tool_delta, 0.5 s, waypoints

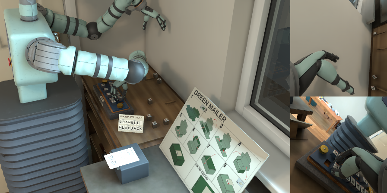R -124 864 1316, -2 100 -3, -94 -3 -34, 14, tips 13 25 104, 21 51 105, 5 52 104. L 41 598 1529, 11 98 18, -97 7 21, 81, tips 12 10 103, 20 -89 104, 5 -89 105. Base. Camera 933, 0 55 84, 100 0 0

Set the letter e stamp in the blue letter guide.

R500500501500500500505t500497500i500503500m500503500 L500500500t500500500i500500500m500499500 B500500500
